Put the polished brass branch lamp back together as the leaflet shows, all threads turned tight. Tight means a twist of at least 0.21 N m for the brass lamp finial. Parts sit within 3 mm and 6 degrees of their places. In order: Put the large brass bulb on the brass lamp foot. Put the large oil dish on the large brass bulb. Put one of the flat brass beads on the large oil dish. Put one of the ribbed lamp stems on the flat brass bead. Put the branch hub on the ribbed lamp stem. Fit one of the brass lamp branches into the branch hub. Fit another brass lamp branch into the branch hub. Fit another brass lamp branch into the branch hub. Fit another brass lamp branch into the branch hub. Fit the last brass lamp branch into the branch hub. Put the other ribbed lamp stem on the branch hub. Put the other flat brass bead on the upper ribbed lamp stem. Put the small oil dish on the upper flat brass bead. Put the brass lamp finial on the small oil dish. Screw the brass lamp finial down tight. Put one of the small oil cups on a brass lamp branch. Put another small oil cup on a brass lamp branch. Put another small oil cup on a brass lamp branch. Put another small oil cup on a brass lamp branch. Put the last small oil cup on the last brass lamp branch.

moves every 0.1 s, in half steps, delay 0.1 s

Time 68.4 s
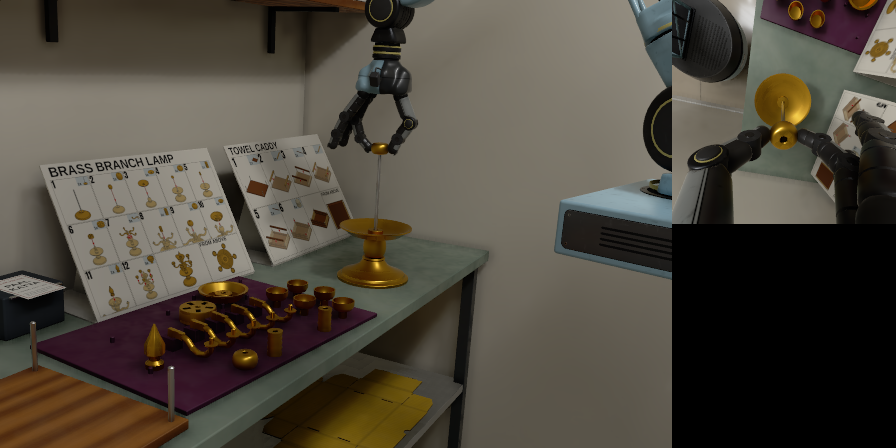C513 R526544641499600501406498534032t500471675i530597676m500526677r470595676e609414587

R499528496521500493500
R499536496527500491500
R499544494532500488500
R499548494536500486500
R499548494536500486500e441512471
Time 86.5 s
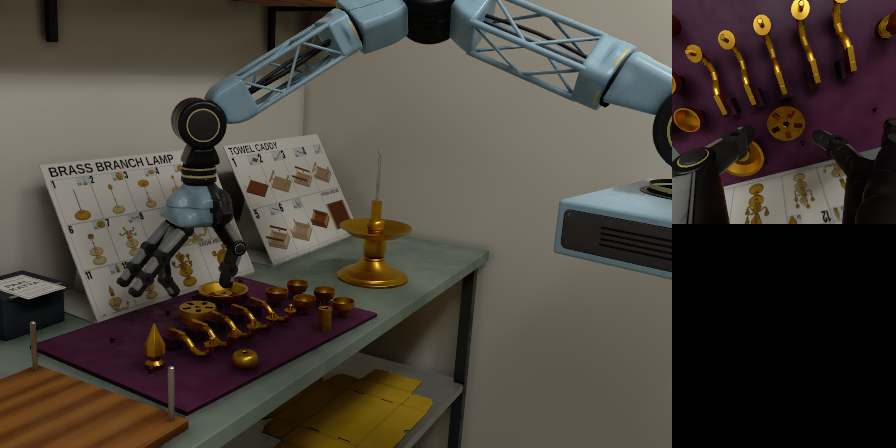C513 R443601558501600500418501443075t500450676i530624657m500548678r470624657e540477586

hold
hold
R500498502
hold
hold
R502518502
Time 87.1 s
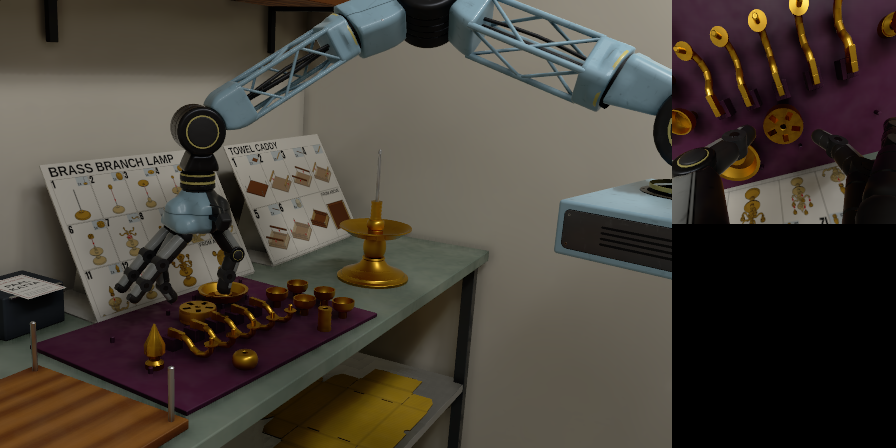C513 R443602558500600500418500443075t500450676i530624657m500548678r470624657e540476586

R501536506498500500500
R501546504
R500540502500500500500
R502526498
hold
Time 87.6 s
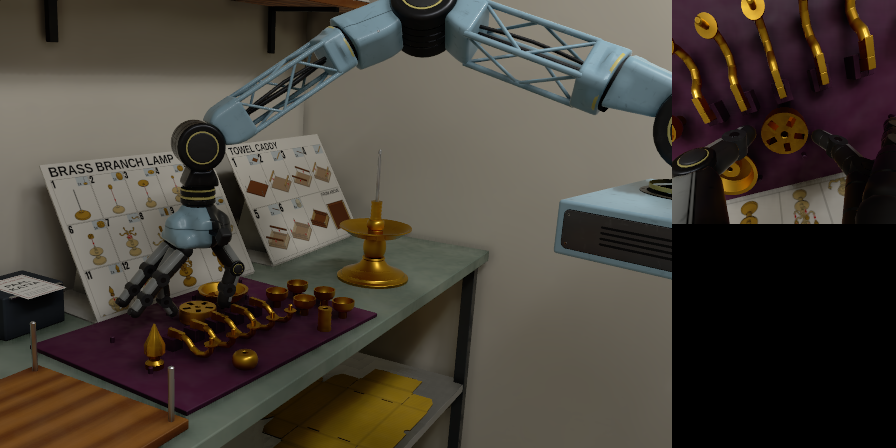C513 R443611558500600500418500443075t500450676i530624657m500548678r470624657e538482586

hold
hold
hold
Rt500504500m500497500
Rt500507500m500493500
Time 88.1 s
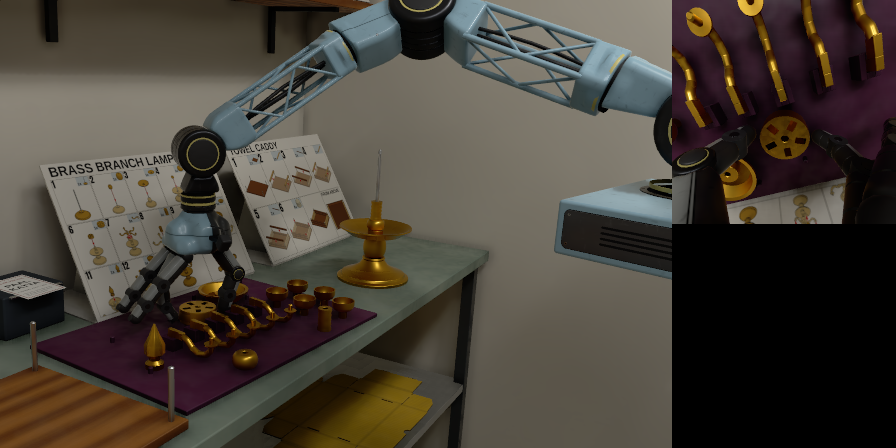C513 R443611558500600500418500443075t500450676i530624657m500548678r470624657e538482586

Rt500510500m500490500
Rt500511500m500489500
Rt500501500m500497500
Rt500507498i500496504m500486497r500496503
Rt500515496i500493506m500472492r500493506
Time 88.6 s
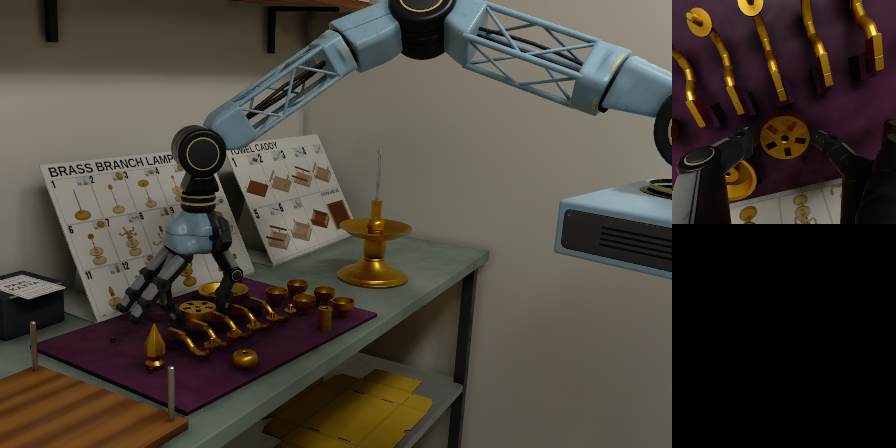C513 R443611558500600500418500443061t500457676i530624658m500542678r470623658e538482586

Rt500522494i500493506m500464489r500492506
R500488502i500492506r500492506
R500470502t500524494i500492506m500463489r500492506
R500440502500502500500i500492506r500492505e515470506
R504412502500504500500i500492505r500492505e525452507
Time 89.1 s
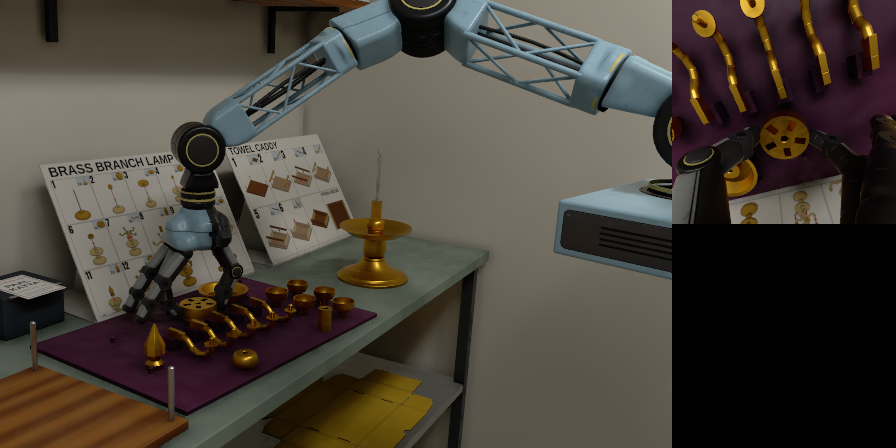C513 R443606559500600500418500443058t500459675i530612667m500540678r470611668e539479587

R516398516500512500500i500492505r500492505e535436512
R538404537500522500500i500494504r500492505
R559420560500530500500i500493504r500492505
R570434571500532500500i500496502r500493504
R574440574498532498500
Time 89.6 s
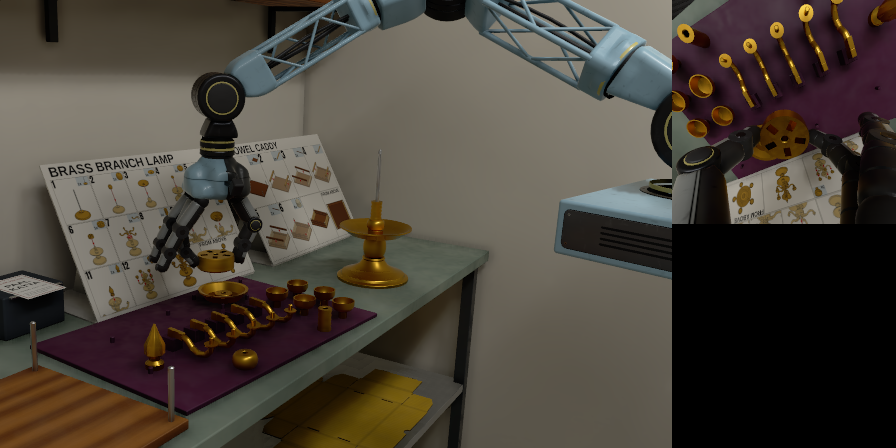C513 R454586569499600500408499460058t500459675i530601674m500540678r470599675e552460592

R574442574498532498500i500498501e573438533
R573442575500532498500i500497501e575440529
R573444575500532498500
R574442574500532498500i500497501r500499500
R574444574500532498500i500496501
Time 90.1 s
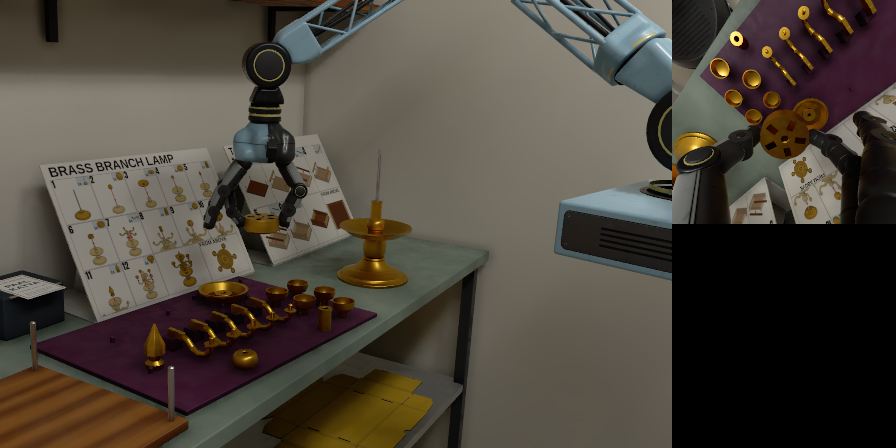C513 R472572587499600500401499487058t500459675i530597675m500540678r470597676e571444598

R574444574500532498500
R573444575500532498500r500498500e575450511
R574442574498532500500
R574442574498532500500
R574444574500532498500
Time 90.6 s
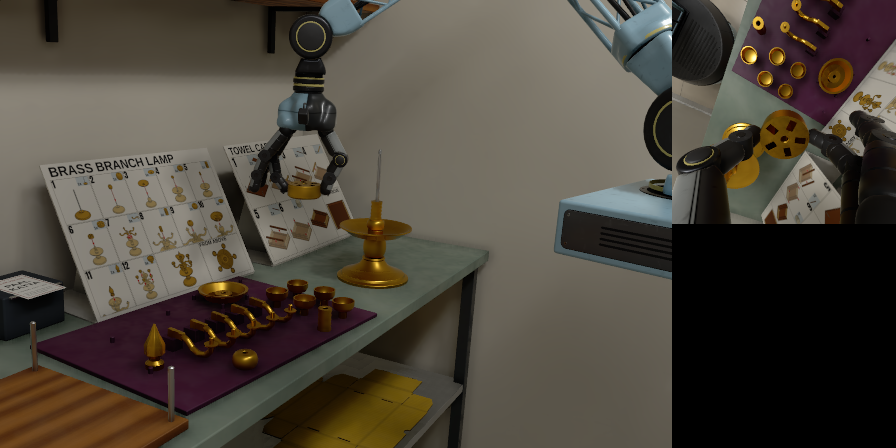C513 R491558606499600500401499515058t500459675i530594676m500540678r470594676e591430600

R572444573500532498500
R571444575500532498500
R573444575500532498500e564466490
R574444574500532498500e562470489
R574444574500532498500
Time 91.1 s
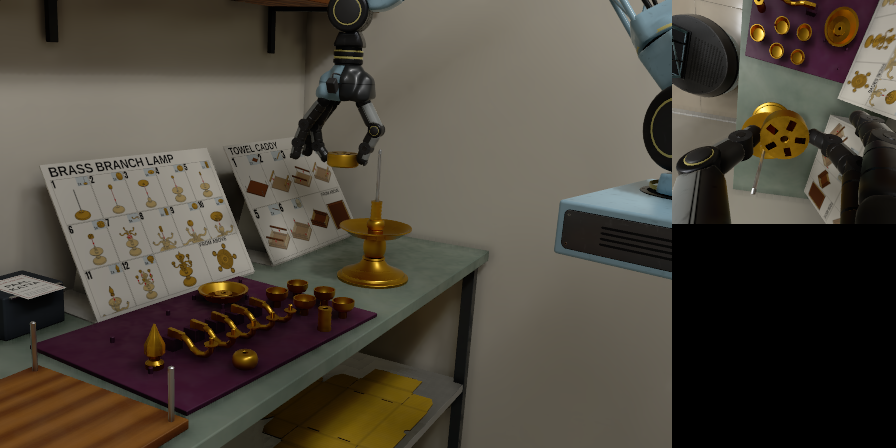C513 R510545625500600500410500543058t500459675i530594676m500540678r470594676e607421597

R572444571500532500500
R568448569500530500500
R557468557500524498500
R540498539500516498500
R520514521500510498500
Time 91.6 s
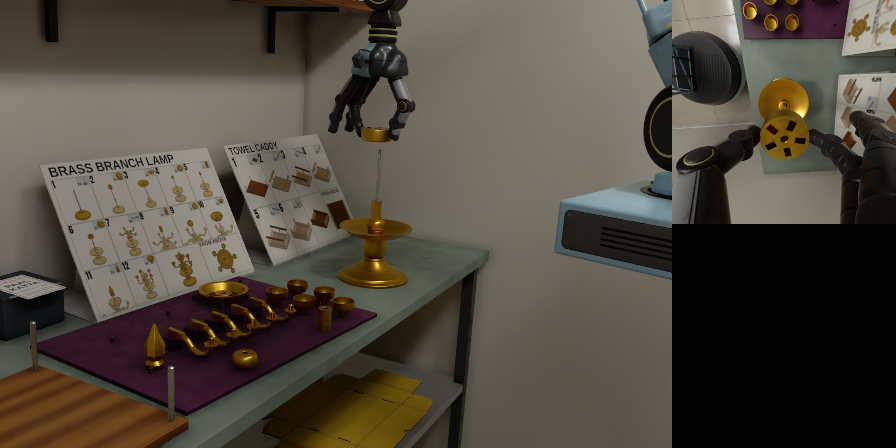C513 R525537640500600500422500562058t500459675i530594676m500540678r470594676e617416593

R507510507
hold
R500496498
hold
hold
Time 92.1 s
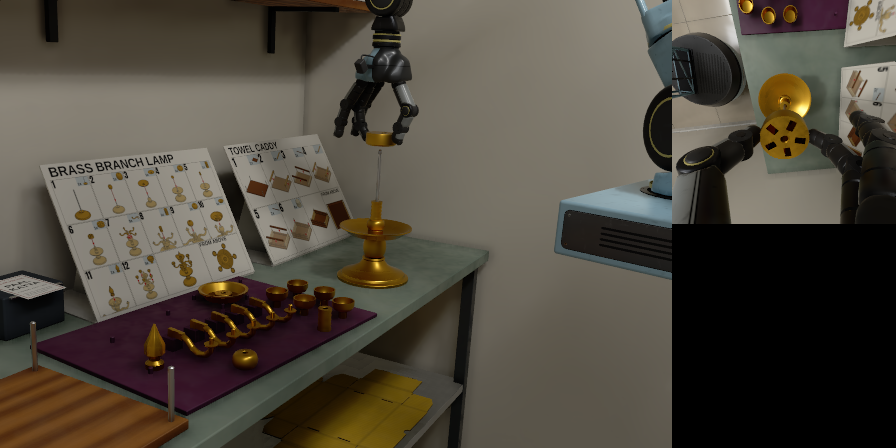C513 R526539641500600500423500564058t500459675i530594676m500540678r470594676e617416594

hold
R500498500
R500502500
R500506500500500502500
R502508500
R502508500
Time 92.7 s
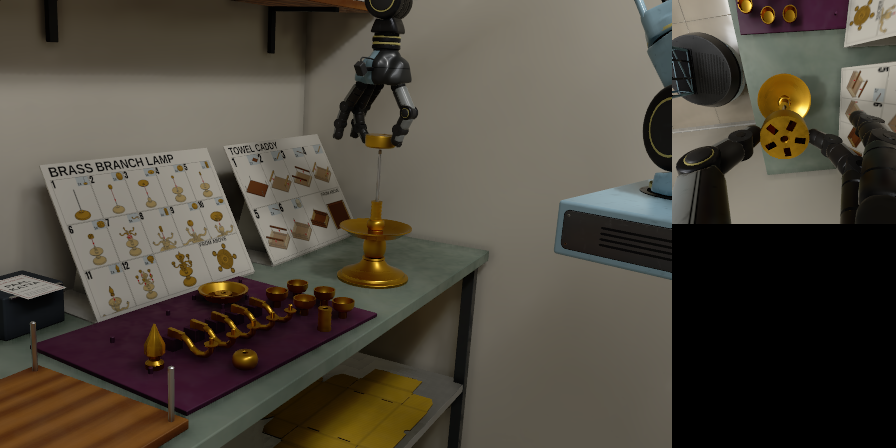C513 R526540641499600500423500564058t500459675i530594676m500540678r470594676e617416595

R500508500
R500508498
R500508498
R502506500
hold
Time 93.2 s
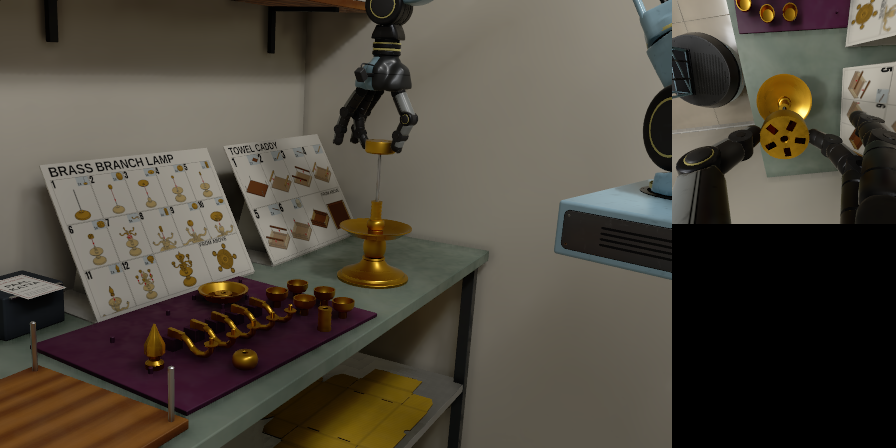C513 R526543641499600500423499564058t500459675i530594676m500540678r470594676e616417596

hold
hold
R500510500e501506510
R500528500
R500552500
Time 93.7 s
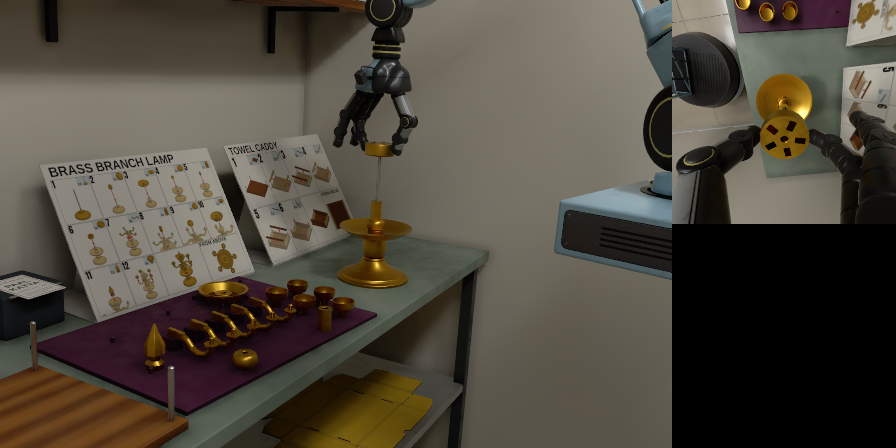C513 R526546641499600500423500564058t500459675i530594676m500540678r470594676e616418598

R500564500
R502574500
R502572500
R502562500
R500548500e487522523
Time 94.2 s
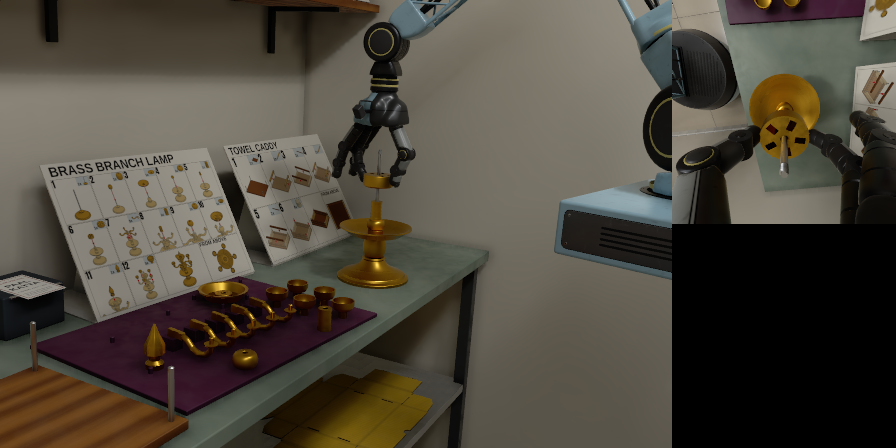C513 R526565641500600500423500564058t500459675i530594676m500540678r470594676e610425604

R500530500
R502518500
R502506498
hold
hold
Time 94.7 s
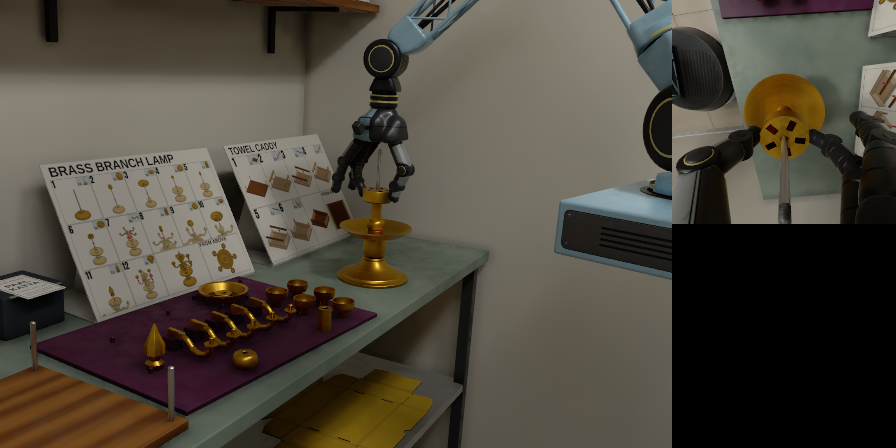C513 R526570641499600500423499564058t500459675i530594676m500540678r470594676e609427607

hold
R500502500t500512498m500481496
R500500500t500499500m500499500
Rm500501500
R500498500
Rt500499500
R500494500i500502499m500501500r500502499
R498480498t500495500i500506498m500504500r500506498
R495464493t500493500i500518491m500506500r500518491
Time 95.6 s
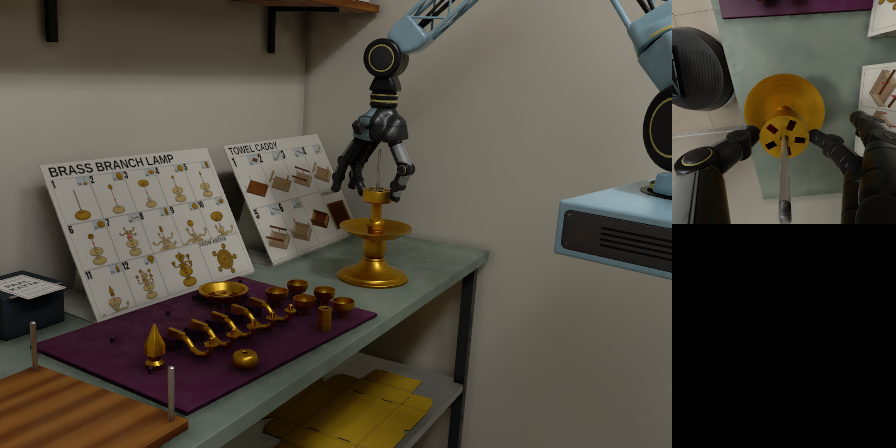C513 R526568641499600500423499564065t500455676i530596675m500544678r470596675e610426606

R483456478i500520489m500504500r500520489
R470458462t500497500i500518489r500518489
R465468459i500513490r500513490
R472480464i500508493r500508493
R484490482
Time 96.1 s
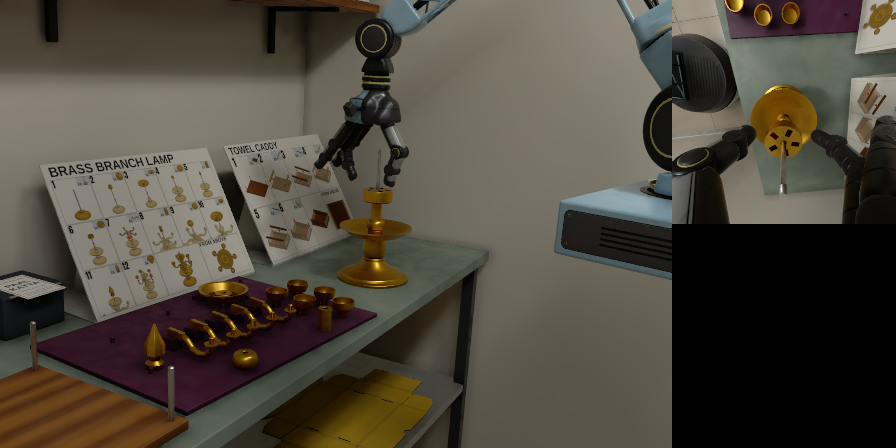C513 R520559633499600500423499564074t500450676i530619662m500548678r470619662e608422600

Ri500503497r500503497
hold
hold
Ri500507494r500503497
R495502491500496500500t500504500m500497500r500507494
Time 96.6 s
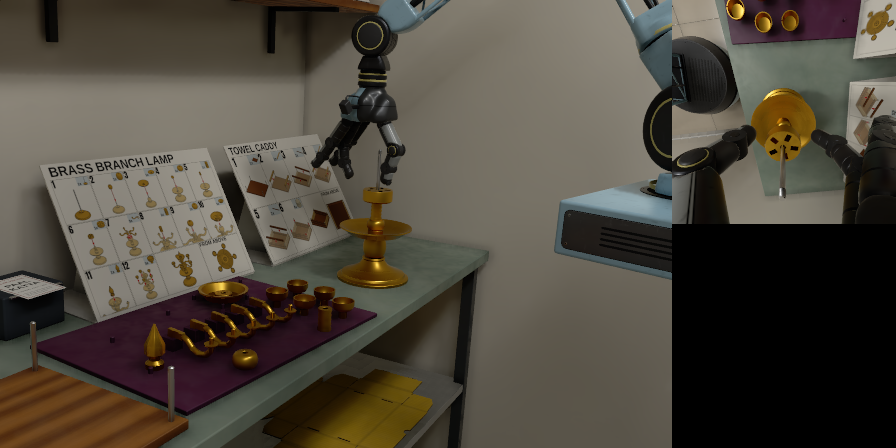C513 R519559633499600500423499564074t500450676i530618663m500548678r470617663e608422600

R487506478500490500500t500507500m500493500
R473512458500482500500t500510500m500490500e484508502
R457518438502474500500t500511500m500489500e474512501
R447524423502466502500t500512500m500488500
R442528412500464502500t500512500m500488500
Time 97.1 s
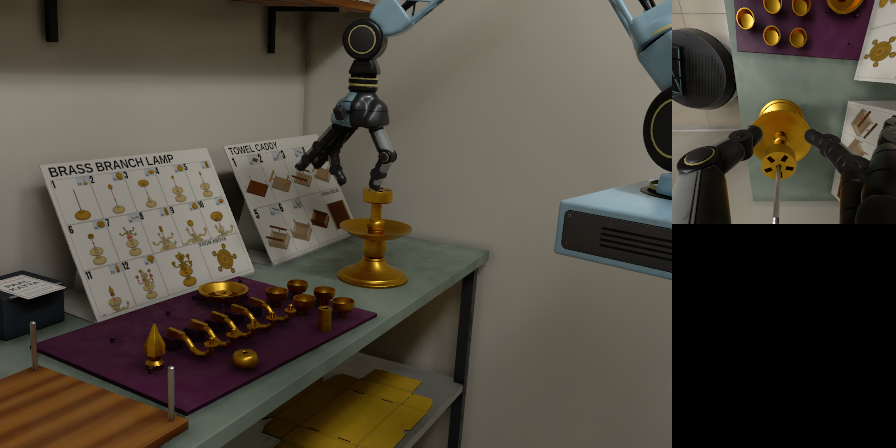C513 R511562621499600501413499549049t500462676i530625657m500535678r470624658e602425600

R442528410500462502500t500512500m500488500
R442526412500462502500t500512500m500488500
R442526412500462502500t500503500m500495499
R440526412500462502500t500510497i500497503m500485495r500498502e448526498
R440528412500462502500t500502500i500500499m500498500r500501499e446530499
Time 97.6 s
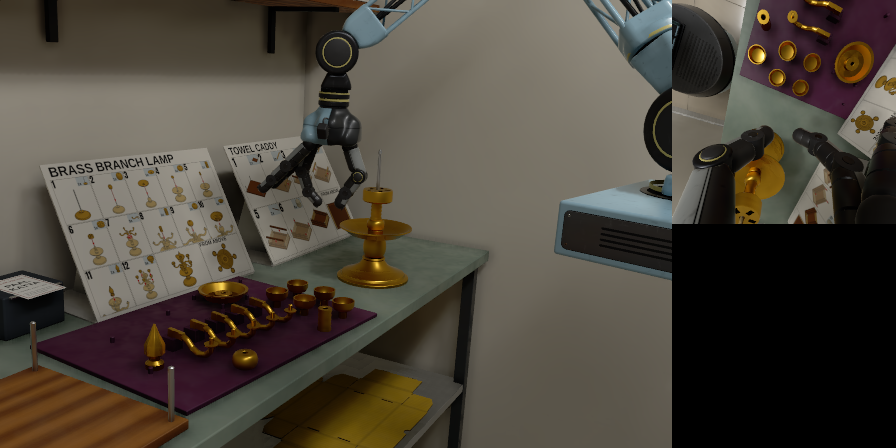C513 R496569598498600500402498517021t500475675i530624657m500519677r470624658e589430598

R440528412500462502500t500501500i500500499m500499500r500501499e444532495
R440526412500462504500t500508498i500498502m500490497r500499501e443532491
R441526410500462504500t500499501i500502499m500502501r500502498e443534489
R442526412500462504500t500501500i500501500m500500501r500502498e441536487
R442528412500462502500t500498502i500501499m500508503e439542485
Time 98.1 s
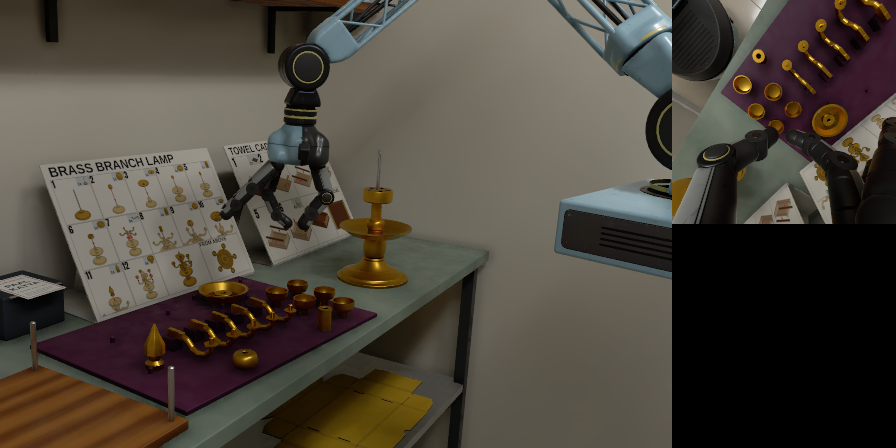C513 R480576576496600499401496484013t500479675i530624657m500515677r470623659e574439596

R440526412500462502500t500499501r500503497e440542483
R440526412500462502500m500503501e438546480
R440526412500462504500e438546478
R442528412500462504500e438550476
R442526412500462504500
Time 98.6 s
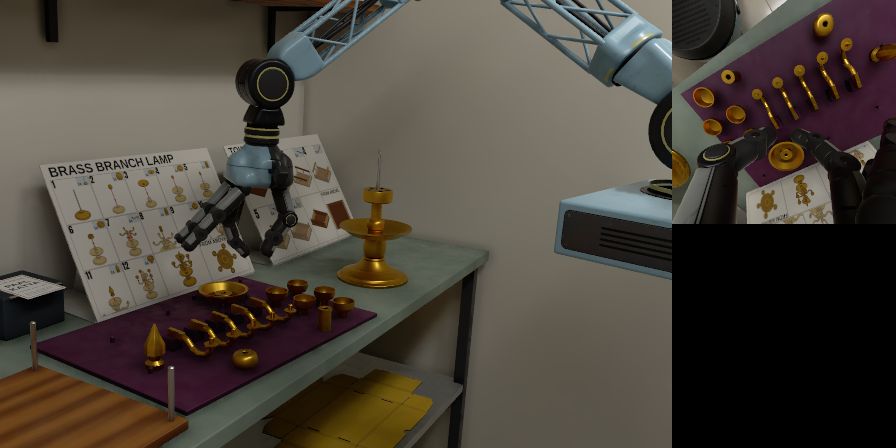C513 R465583554496600498413495452018t500478676i530625657m500519678r470623659e558451591

R440528412498462502500
R440526414498462502500
R440528414498462502500
R444528415500464504500e444560461
R447534419500466504500
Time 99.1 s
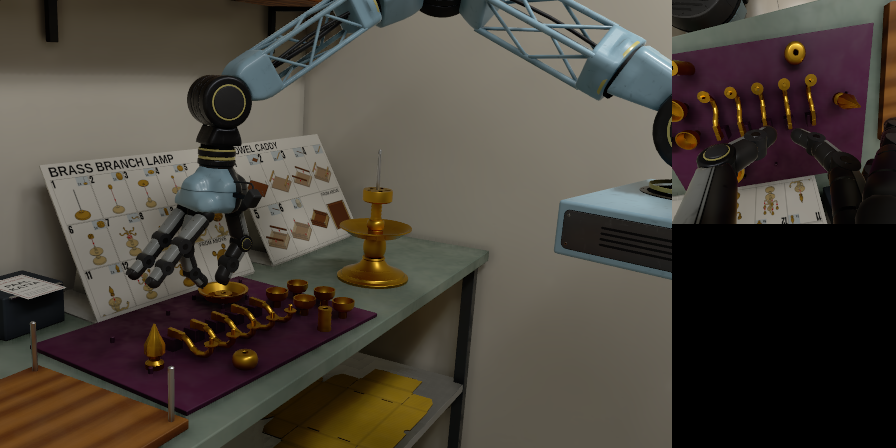C513 R450590531497600495434494426018t500478676i530625657m500519678r470623659e542466582

R457538438500474502500
R474540463500484502500
R490532483
R499516496500498502500
hold
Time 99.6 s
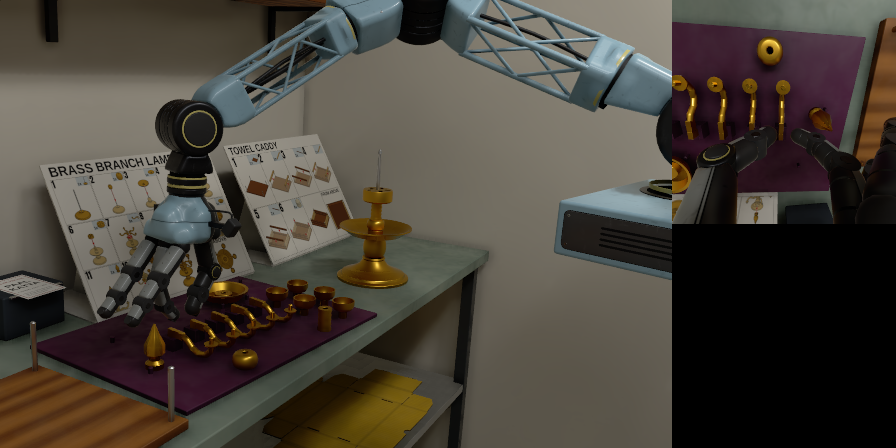C513 R444598522497600495444494417018t500478676i530625657m500519678r470623659e535476576

hold
hold
R500510504
R499524506
R497538506
R498542504498500502500
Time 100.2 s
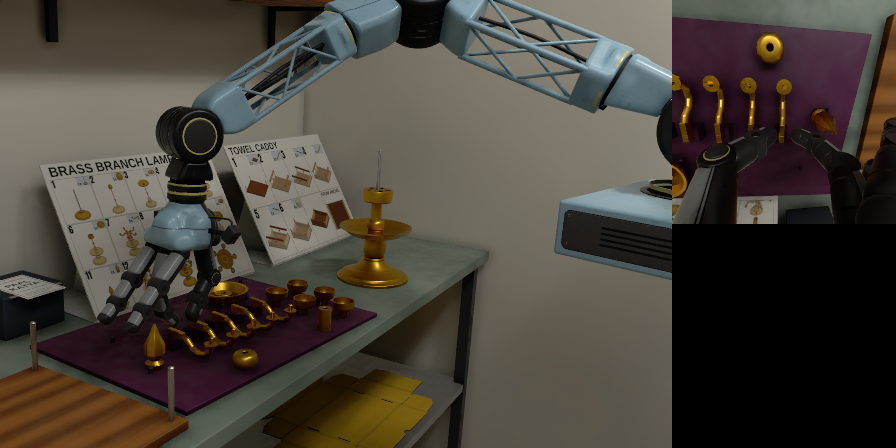C513 R443603523497600495444494417018t500478676i530625657m500519678r470623659e534478576

R498538502
R501530504e493522505
R502516502e496514503
Re498506502
hold
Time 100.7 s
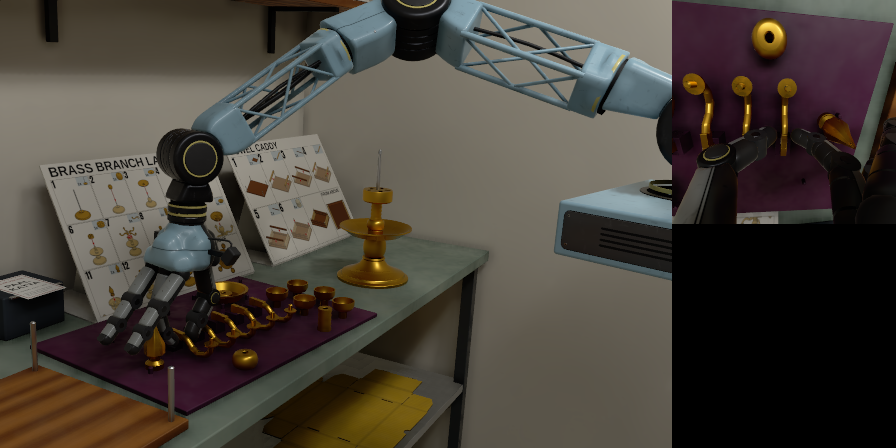C513 R443609524496600494444492417018t500478676i530625657m500519678r470623659e533482577

R500500500
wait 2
Rt500502500m500498500r500502498
Rt500505500m500495500
Rm500495500
Rt500505500m500495500
Rt500499500m500495500
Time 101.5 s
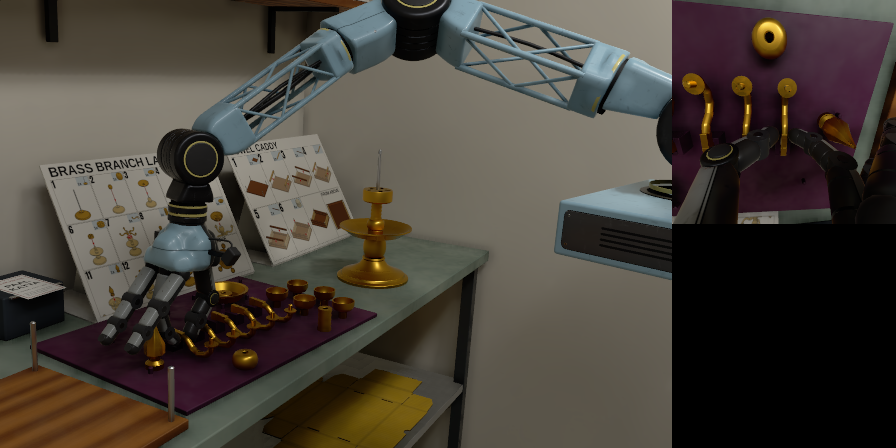C513 R443609524496600494444492417009t500482676i530625657m500515678r470622660e533482577

Rt500499500m500494500
Rt500505498i500499500m500493497
Rt500515494i500495504m500482491r500499500
Rt500518493i500493506m500477488r500495504
Rt500511496i500492506m500486494r500492506
Ri500492506m500487494r500494505
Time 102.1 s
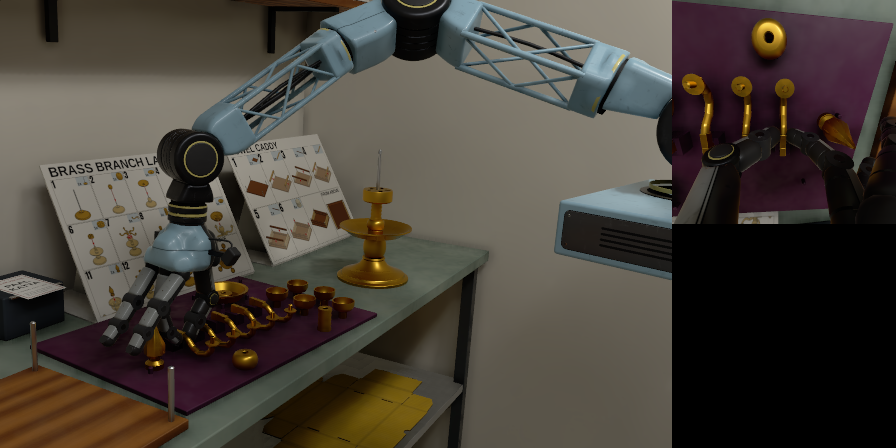C513 R443609523496600494444492417004t500484675i530619661m500511678r470615665e533482577

Ri500492506r500496503
Ri500492505
Rt500511496i500492505m500485493r500498501
R500496500t500513495i500492505m500481491
R500482500t500515494i500492505m500478489
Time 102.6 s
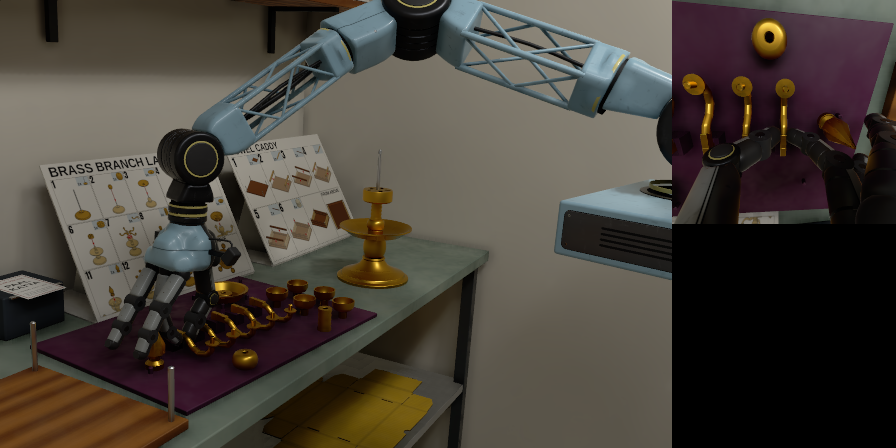C513 R443609523496600494444492417004t500484675i530607670m500512678r470608670e533482577

R500466500t500517492i500492504m500475487r500497502
R500450500t500519491i500493504m500472484r500495503
R502440502500502500500t500514494i500493503m500479489
R508430513500512500500m500478489e525452511
R520424531500526502500t500516493m500475487r500498501e536440521
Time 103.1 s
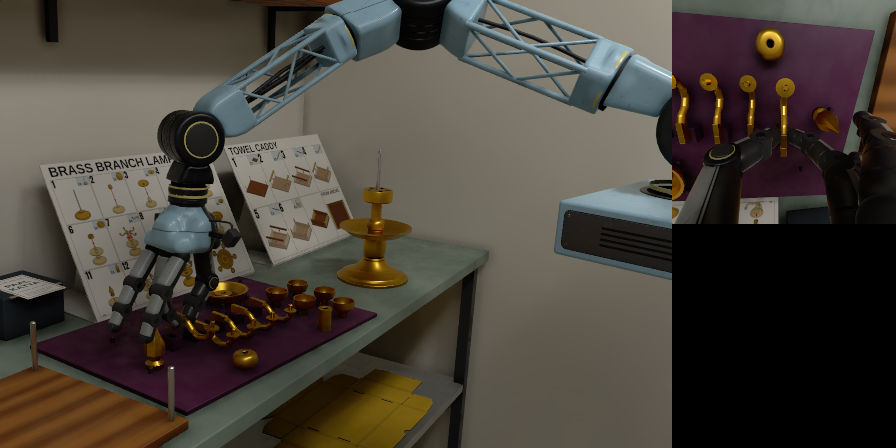C513 R443599524495600494443492418003t500485675i530596676m500512677r470603673e537474577

R534434555498536502500t500518492m500472485
R544452570498540502500t500520490m500469482r500498501
R549464579498542502500i500501500
R553468581500542502500r500498501
R553468581500542504500e561438530
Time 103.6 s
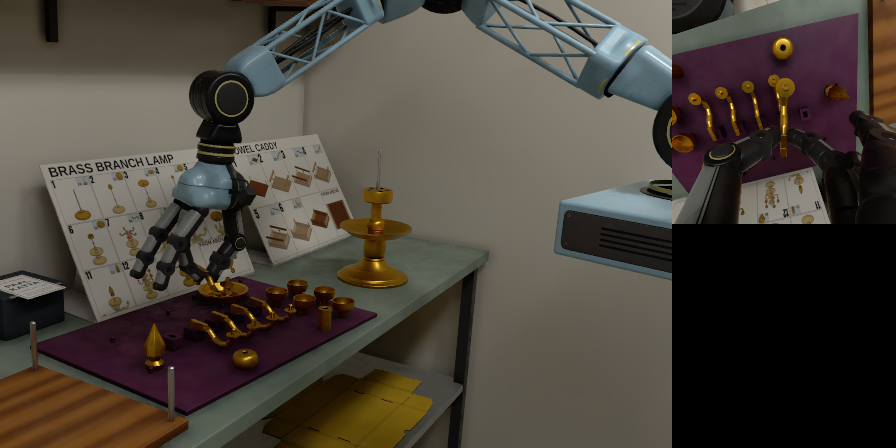C513 R453585539490599495420489441003t500486675i530594676m500511677r470601674e551456585

R553470581500542504500
R552470583500542502500
R553470581500542502500
R551470581500542502500
R551470581500542502500e560450507
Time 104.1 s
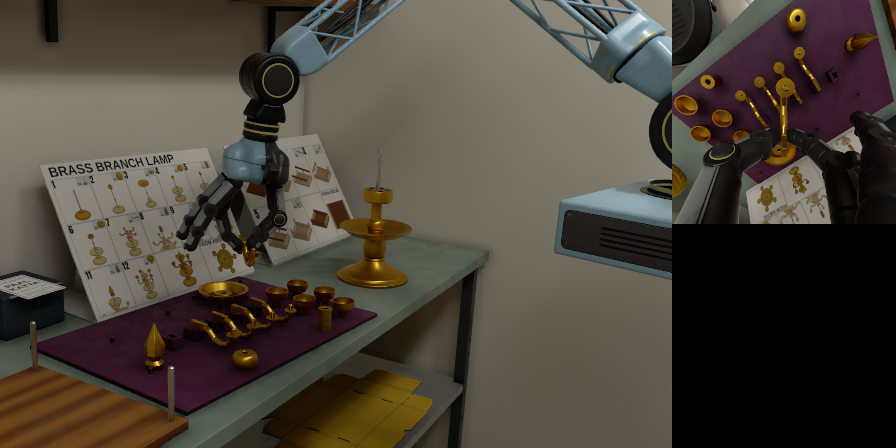C513 R466578560486599499404486474002t500486675i530595676m500511677r470600674e567440589

R551468581502542502500e558452503
R553470581502542502500
R551470581502542502500
R551470581502542502500
R551470581502542502500
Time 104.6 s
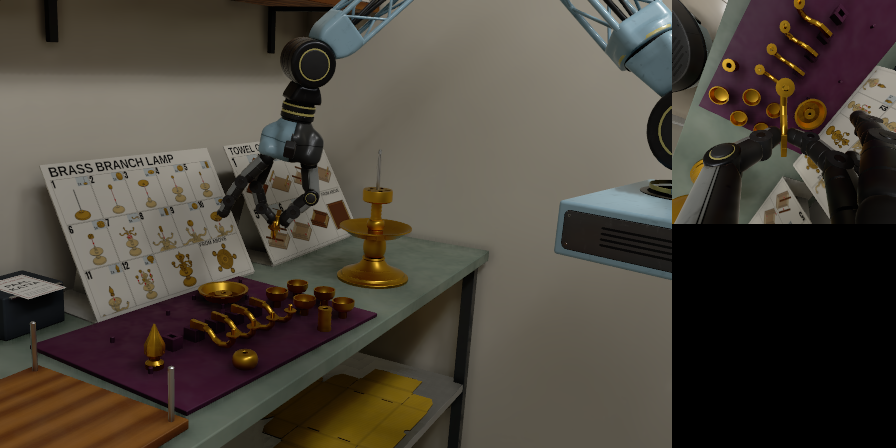C513 R479570580483598505402483511002t500486675i530595676m500511677r470600674e581429588

R551468581504542502500
R551470581504542502500
R549470579504542502500e542470489
R551470581504542502500
R552470583504542500500
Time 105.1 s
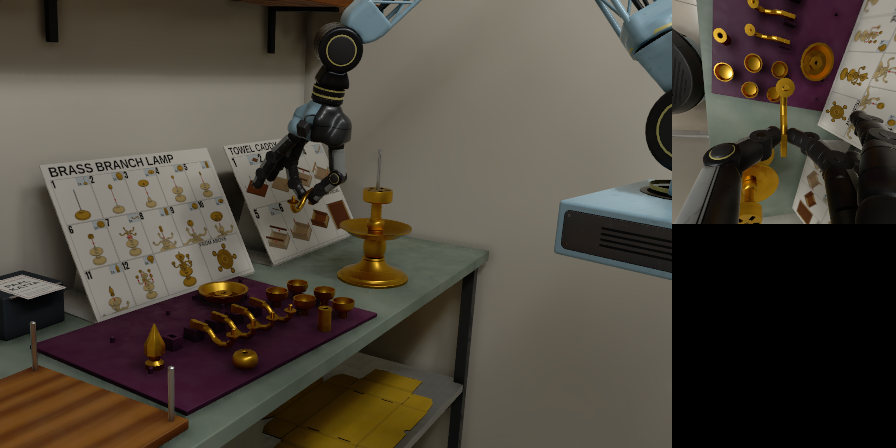C513 R492562601484598514413479546002t500486675i530595676m500511677r470600674e592420584

R549468581504542500500
R549470579504542500500
R549470581504542500500
R551474579504542500500
R555488575504536500500
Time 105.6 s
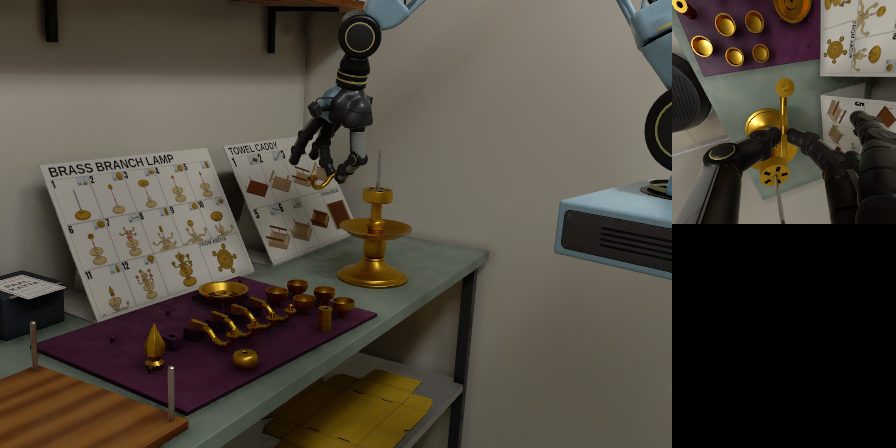C513 R505555622489597521436477574002t500486675i530595676m500511677r470600674e599415581

R560508568504528500500e517496508
R552524549502516500500
R535530526
R517522508
hold
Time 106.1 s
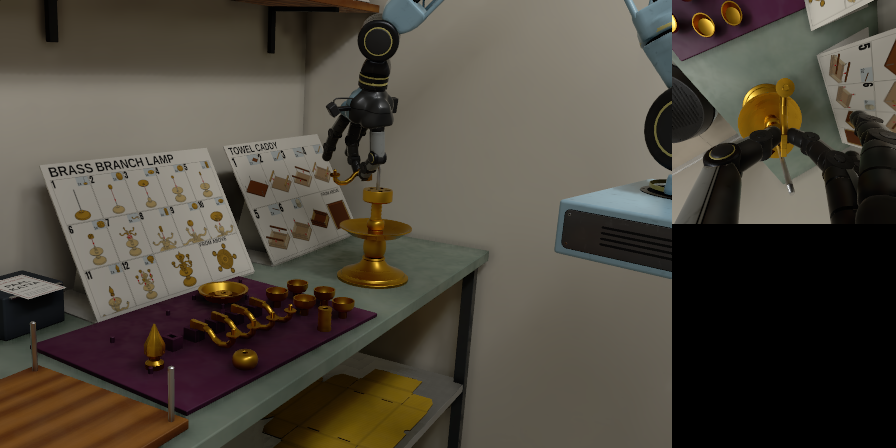C513 R517559634493597524450475583002t500486675i530595676m500511677r470600674e601415583

hold
hold
hold
R500504500502502500500
R500508502502504498500
R498510502502504498500
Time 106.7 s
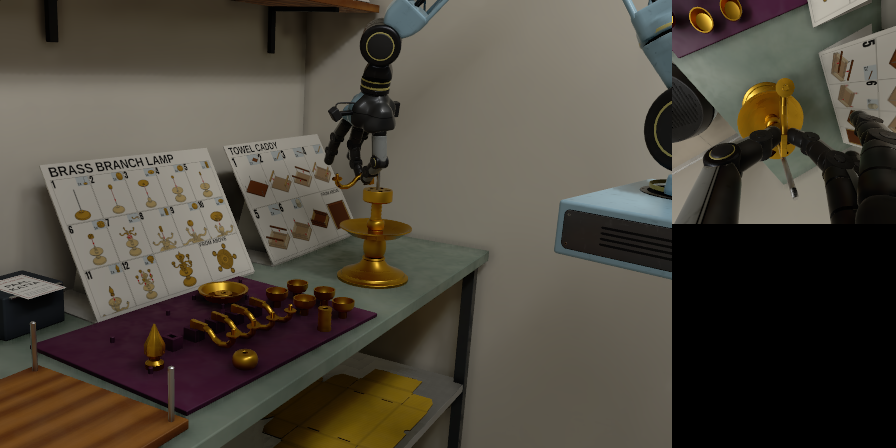C513 R517560635493596525450475583002t500486675i530595676m500511677r470600674e600415583

R498510502502504498500
R500508500
R500508500502502500500
R498504498
R499502494
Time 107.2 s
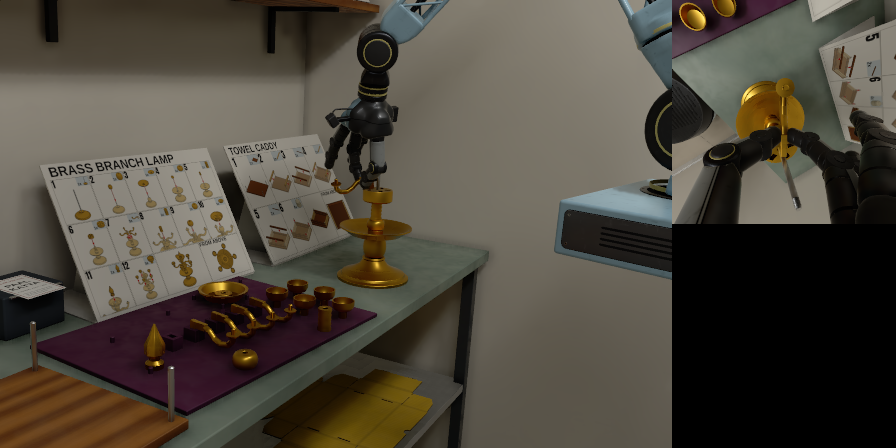C513 R517562635495596527452474584002t500486675i530595676m500511677r470600674e597416583

R499500494
R499500496498500500500
R500500500490502503500
R501500506481502506500
R505500511475502507500
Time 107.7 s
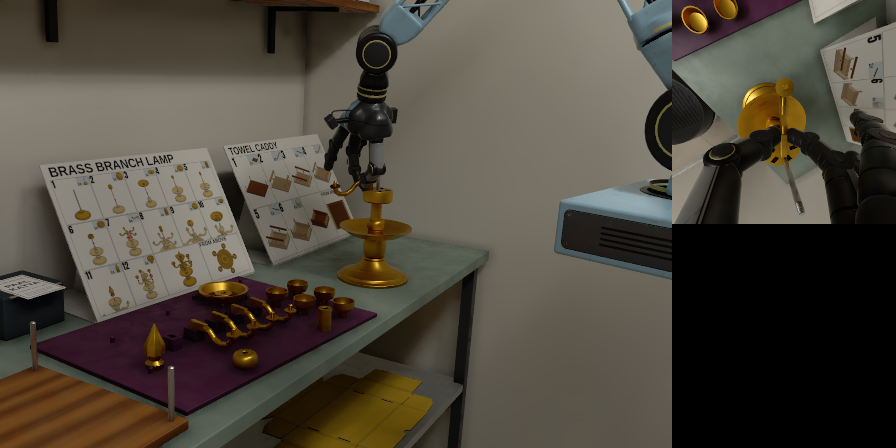C513 R516562634494597523453477585002t500486675i530595676m500511677r470600674e599417586

R504502513473502509500
R503502510473502509500
R503502510475500507500
R501500506485500506500
R500500502494500503500
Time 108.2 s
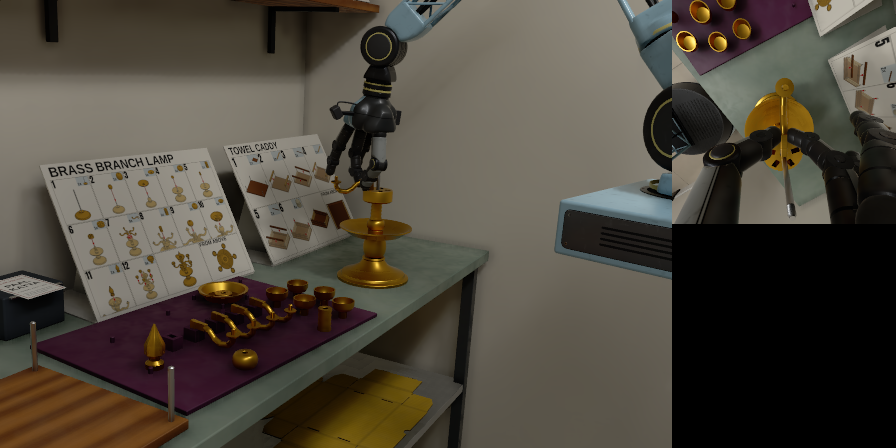C513 R517563636488599503455492589002t500486675i530595676m500511677r470600674e607422599

hold
hold
R502500502
hold
hold
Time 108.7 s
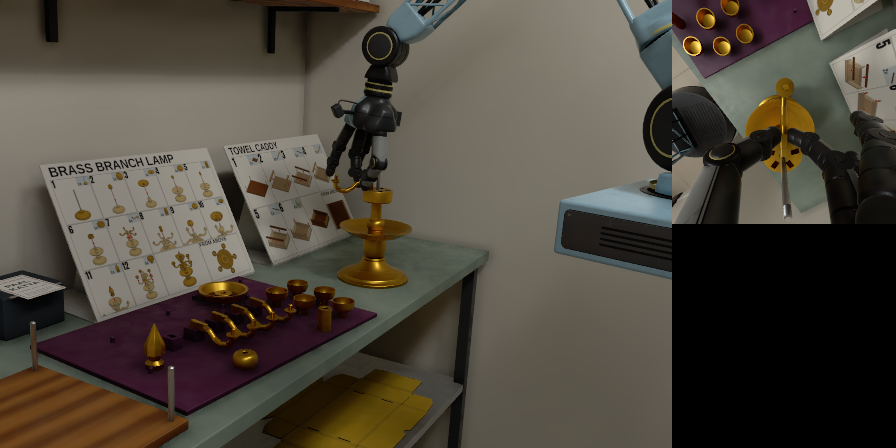C513 R517563636487599501455493589002t500486675i530595676m500511677r470600674e608422599

R500504500
R500508500498502502500
R500510500
R502508500498500504500
R502508500
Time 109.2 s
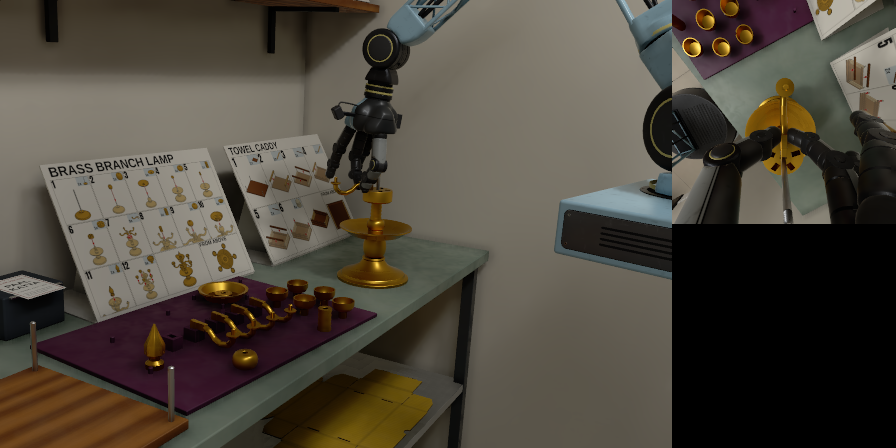C513 R517565636487599500456494590002t500486675i530595676m500511677r470600674e608423600

R502508500
R500506500498500502500
hold
hold
hold
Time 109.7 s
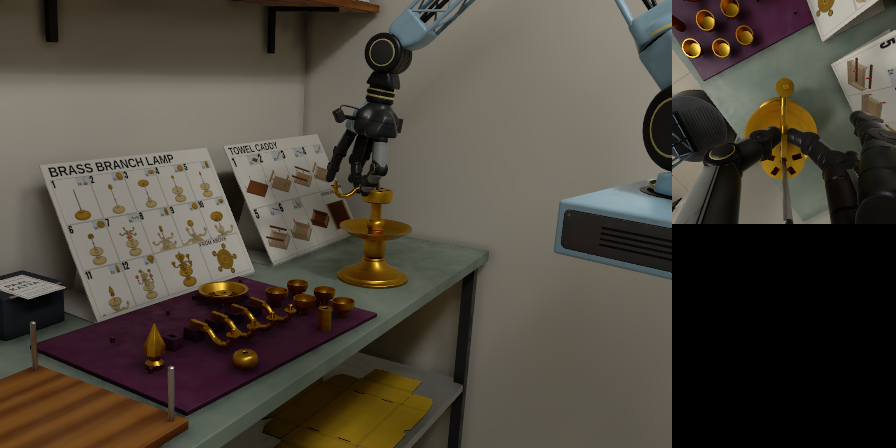C513 R517566636485599499456494589002t500486675i530595676m500511677r470600674e609423602

hold
hold
R500498500t500515494m500476488r500499500
Rt500505498m500491497
R500496500t500499500m500500501r500501500
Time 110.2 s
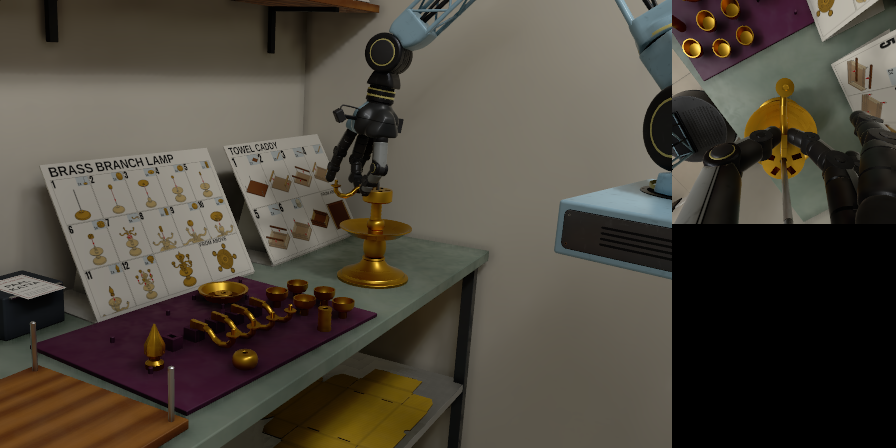C513 R517566636485599499456494589003t500485675i530595676m500512677r470599675e609423602

Rm500501500r500501500
Rt500500499
Rt500500499m500500499
Rt500497500m500502499
hold
Rt500497500m500502499
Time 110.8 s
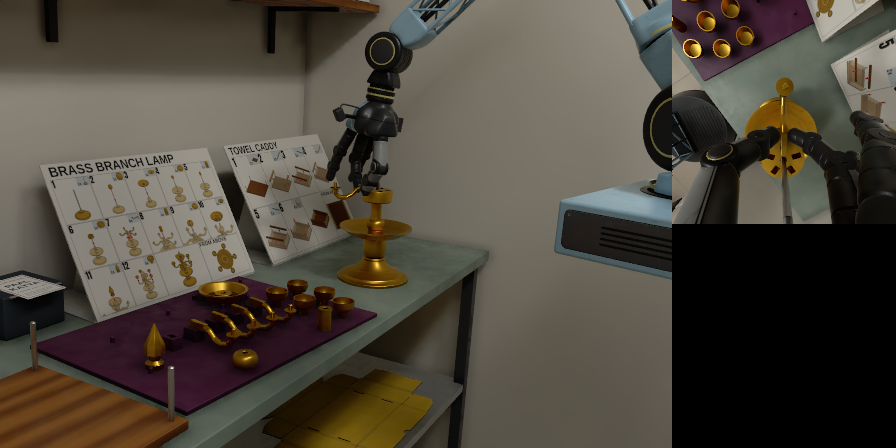C513 R517566636485599499456494589011t500481675i530595676m500515677r470600675e609423602

R500494500t500499500i500510495m500502500r500508495
R500478500t500499500i500517491m500502500r500513492
R500454498502498500500i500517490m500502501r500514491e520484486
R497428496502488498500t500499501i500515490r500513491e528478481
R492422487500476498500i500512490r500509493e527480481
R480444469500462498500i500511491r500508493
